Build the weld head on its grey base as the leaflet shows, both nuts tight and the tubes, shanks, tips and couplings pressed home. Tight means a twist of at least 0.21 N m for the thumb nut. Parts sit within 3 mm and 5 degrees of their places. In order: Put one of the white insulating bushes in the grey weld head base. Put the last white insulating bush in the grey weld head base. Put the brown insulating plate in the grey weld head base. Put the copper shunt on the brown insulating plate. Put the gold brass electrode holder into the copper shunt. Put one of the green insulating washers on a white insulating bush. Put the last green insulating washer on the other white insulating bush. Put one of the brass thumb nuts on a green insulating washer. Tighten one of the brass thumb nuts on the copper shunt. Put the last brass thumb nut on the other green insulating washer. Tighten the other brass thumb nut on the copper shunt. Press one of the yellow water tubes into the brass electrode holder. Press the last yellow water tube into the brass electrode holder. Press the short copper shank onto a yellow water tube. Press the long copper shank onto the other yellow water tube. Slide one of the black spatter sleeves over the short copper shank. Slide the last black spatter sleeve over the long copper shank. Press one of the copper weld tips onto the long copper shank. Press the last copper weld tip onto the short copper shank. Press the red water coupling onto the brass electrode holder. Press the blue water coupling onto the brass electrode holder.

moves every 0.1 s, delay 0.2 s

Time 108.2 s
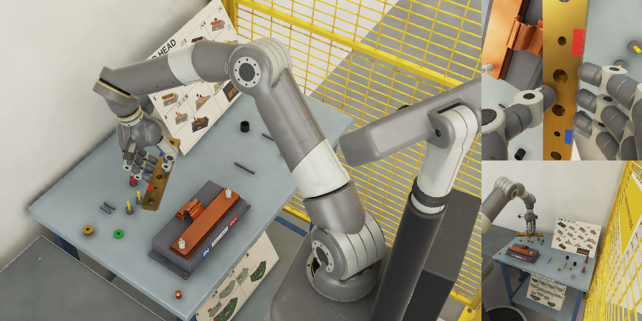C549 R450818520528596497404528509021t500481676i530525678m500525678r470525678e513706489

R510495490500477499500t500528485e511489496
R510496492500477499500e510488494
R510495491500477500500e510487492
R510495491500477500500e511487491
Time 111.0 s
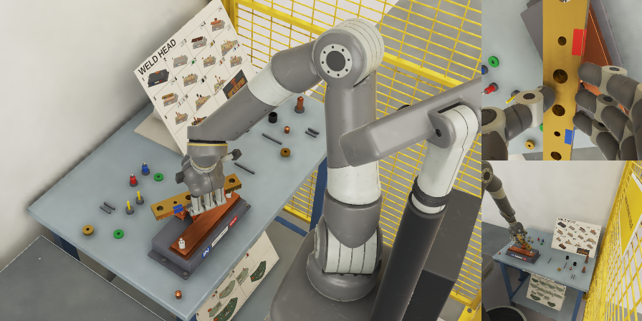C549 R476820500485596524552528419021t500481676i530525678m500525678r470525678e551679467

R509502495500482500500
R507503496500485500500e513506511
R505504496500489500500e509507511
R503505498
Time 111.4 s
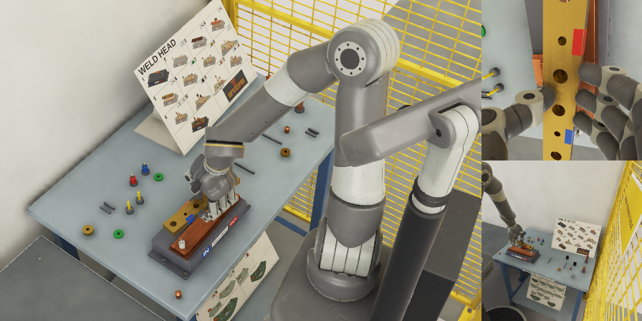C549 R480822497479596518574528439021t500481676i530525678m500525678r470525678e557681470

R501506498500499501500
R500503498
R501499499500500500500
hold
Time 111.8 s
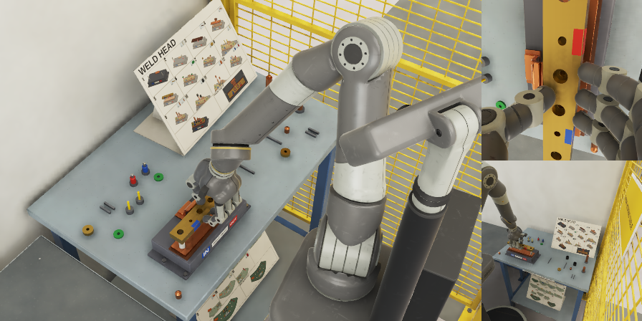C549 R481826496477596516578528445021t500481676i530525678m500525678r470525678e556682473

hold
hold
R501498500
R501501500
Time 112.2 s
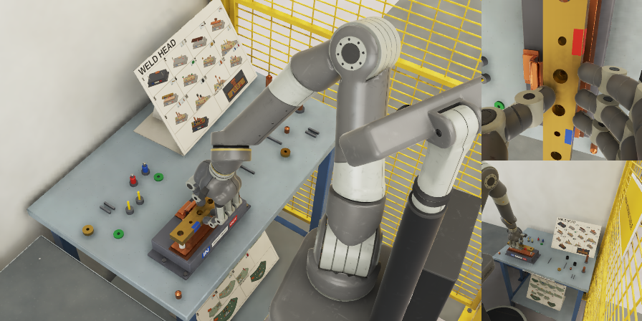C549 R481826496477596516578528445021t500481676i530525678m500525678r470525678e556682473

R500503499
R500504499
R501504499
R501504499
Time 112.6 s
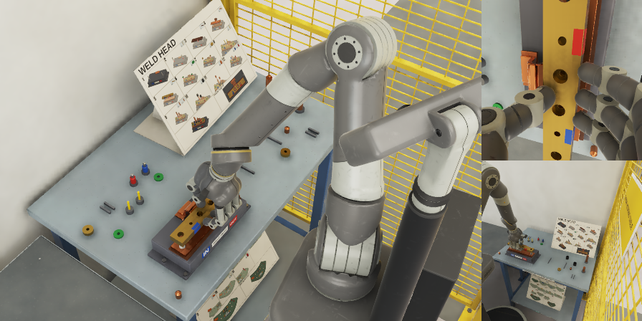C549 R481829496477596516578528445021t500481676i530525678m500525678r470525678e554683475

R501503499
R500502499
R500500499t500529484m500487496
R501499500501499501500
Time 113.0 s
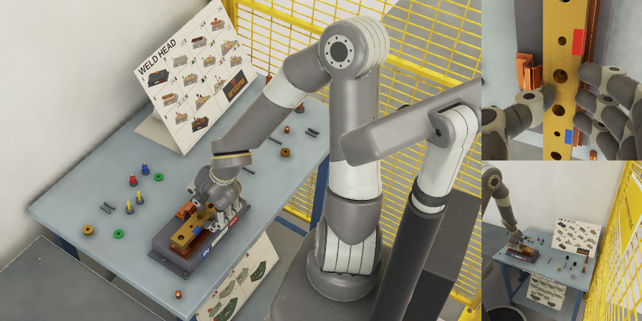C549 R481832496477596516578528445021t500481676i530525678m500525678r470525678e552684476

hold
R501498498500501500500
R500498499500502500500
hold
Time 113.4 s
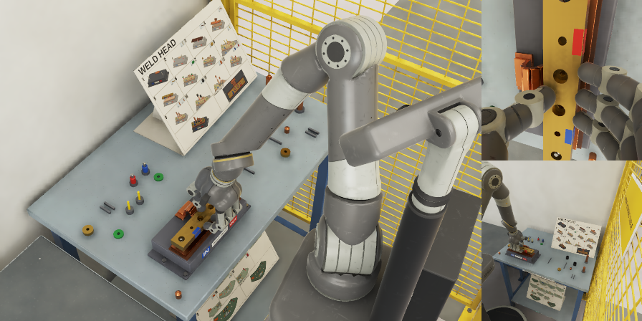C549 R481833496477596516578528445021t500481676i530525678m500525678r470525678e551684476

hold
R501497499501499500500
hold
hold
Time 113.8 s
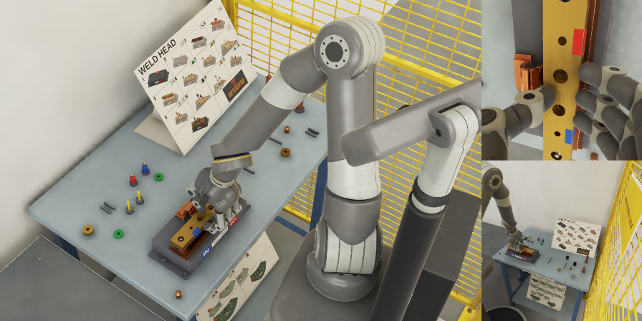C549 R481833496477596517578528445021t500481676i530525678m500525678r470525678e550684476

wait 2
R501498499
R500500499
R500501499
R501501500499500500500
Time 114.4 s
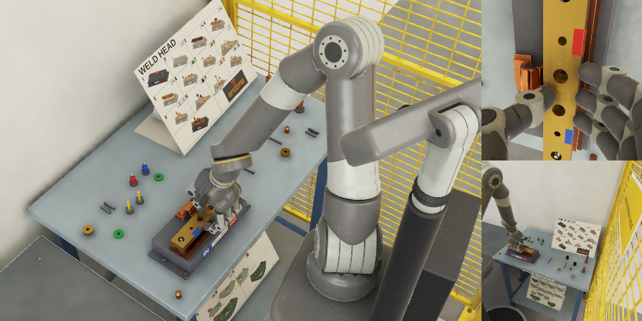C549 R481834496477596517579528445021t500481676i530525678m500525678r470525678e549684477

R501501499
R501501499
R500501499
R500500499
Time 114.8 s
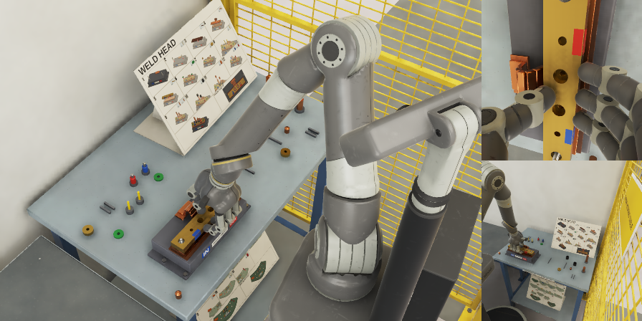C549 R481836496477596516579527445021t500481676i530525678m500525678r470525678e549686479

hold
R501496499
hold
hold
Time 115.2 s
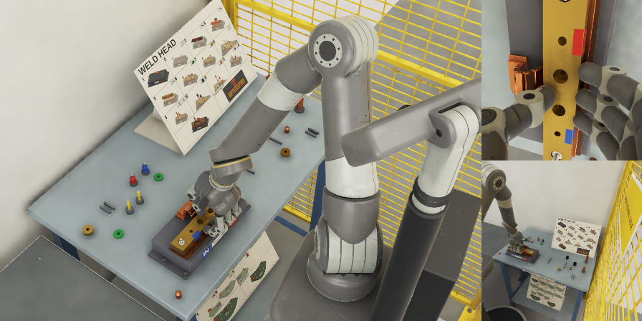C549 R481836496477596516579528445021t500481676i530525678m500525678r470525678e548686479

hold
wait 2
R501500500t500515493i500493498m500493498r500493498
Rt500499500i500499500m500499500r500499500
Rt500498500i500501500m500501500r500501500
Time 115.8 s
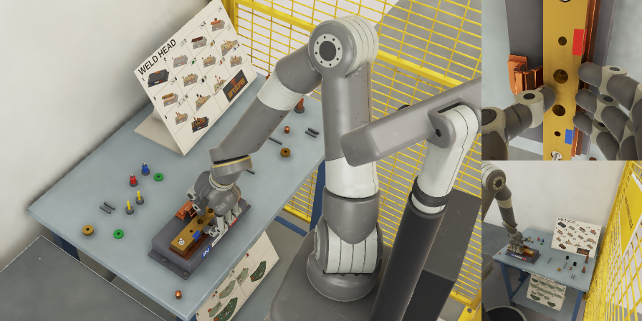C549 R481836496477596516579527445021t500481676i530525678m500525678r470525678e548686479

Ri500502500m500502500r500502500
R500495500
R500487500
R500486499
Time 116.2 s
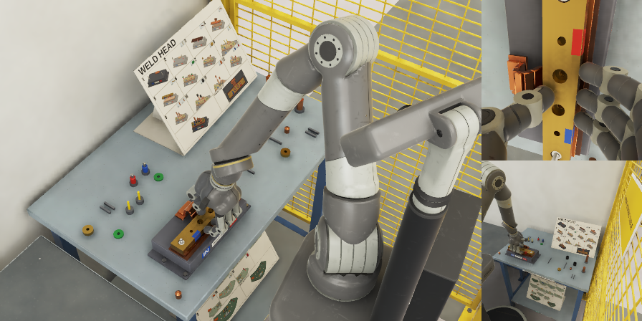C549 R481836496477596516579528445024t500480676i530527678m500527678r470527678e548685478

R500493499t500496500i500499500m500499500r500499500
R500499500i500496500m500496500r500497500
Rt500496500r500496500
hold
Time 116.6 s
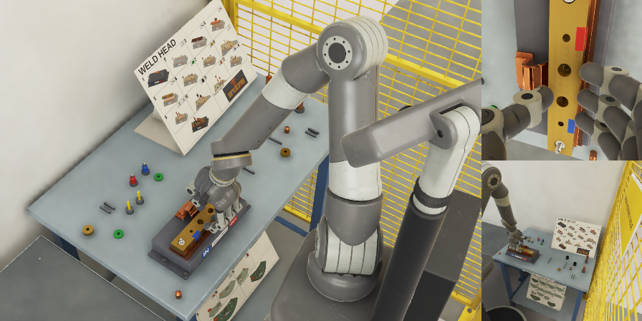C549 R481832496477596516579528445026t500478676i530527678m500527678r470527678e551683476

Rt500495501i500504502m500502501r500503502
Rt500480506i500523504m500519505r500523504
Rt500456506i500557502m500541505r500557503
Rt500440500i500580488m500558500r500581488
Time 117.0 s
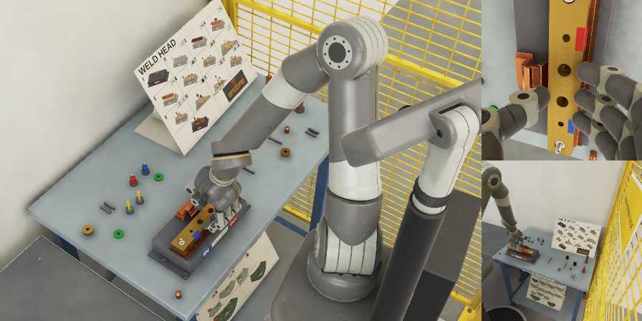C549 R481832496477596516579528445028t500474676i530526679m500525679r470525679e551683476

Rt500448495i500572480m500548496r500572480
Rt500465493m500531494r500543481
Rt500484495i500520488
Rt500493497i500512491r500513489
